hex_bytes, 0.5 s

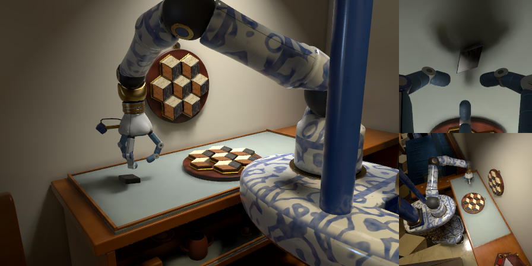R -181 314 876, 0 100 1, 14 -1 99, 47, tips 0 -32 133, 27 15 133, -28 15 132. Base. Camera 374, -1 25 97, 100 3 0

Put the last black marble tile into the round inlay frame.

9107468928237DB9A5AA9800800800800800800800800800800800800
